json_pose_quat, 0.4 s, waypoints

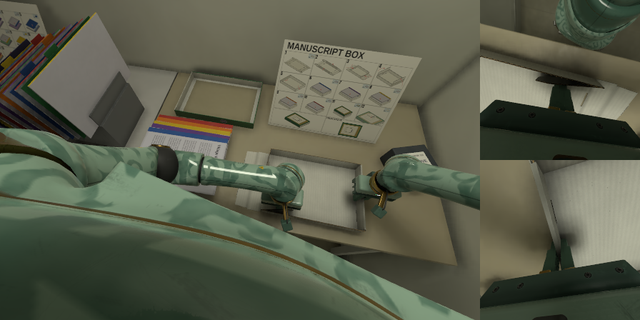R 426 -256 820, 1 -1 -100, -20 98 -1, 6. L 292 -26 823, 2 -11 -99, -20 97 -12, 0. Base. Camera 89 25 1478, 41 18 -89, 41 -91 0
{"right": {"position": [0.426, -0.256, 0.820], "rotation": [0.002, -0.102, 0.995, -0.006], "gripper": 0.006}, "left": {"position": [0.292, -0.026, 0.823], "rotation": [0.005, -0.103, 0.993, -0.058], "gripper": 0.000}, "base": [0.000, 0.000, 0.000]}

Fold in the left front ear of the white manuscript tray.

{"right": {"rotation": [0.003, -0.102, 0.995, -0.006], "gripper": 0.000}, "left": {"position": [0.285, -0.029, 0.822]}}
